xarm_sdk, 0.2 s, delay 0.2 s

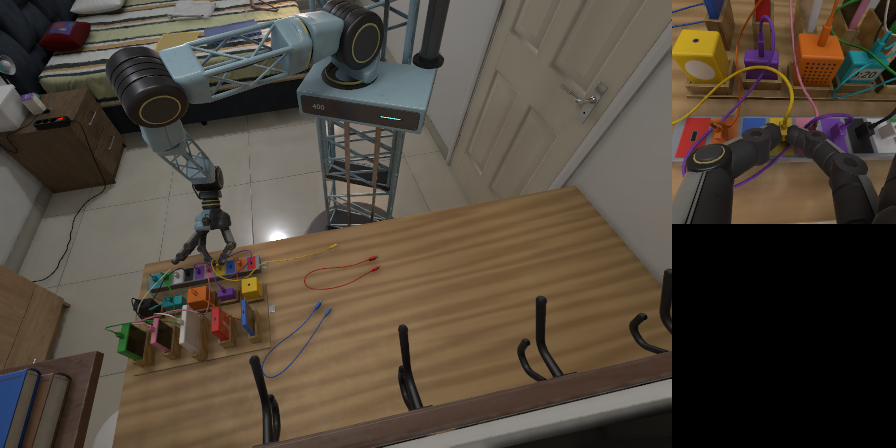R 524 -341 67, 71 28 -64, 41 -91 6, 1, tips 0 -14 175, 30 126 156, 0 11 178, -30 126 155. Camera 904 253 1016, -54 -21 -81, -31 95 -4
arm.set_servo_cartesian([523.8, -341.1, 67.3, 175.0, -49.7, 28.2])
arm.set_gripper_position(7)
arm.move_thumb(0.0, -14.0, 175.0)
arm.move_index(30.3, 125.7, 156.1)
arm.move_middle(0.0, 10.6, 177.6)
arm.move_ring(-30.3, 126.4, 155.4)

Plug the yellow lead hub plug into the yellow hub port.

arm.set_servo_cartesian([525.0, -340.3, 67.0, 175.1, -49.5, 28.1])
arm.set_gripper_position(0)
arm.move_thumb(0.0, 17.0, 158.0)
arm.move_index(30.3, 125.6, 156.2)
arm.move_middle(0.0, -35.5, 145.8)
arm.move_ring(-30.3, 126.8, 155.0)
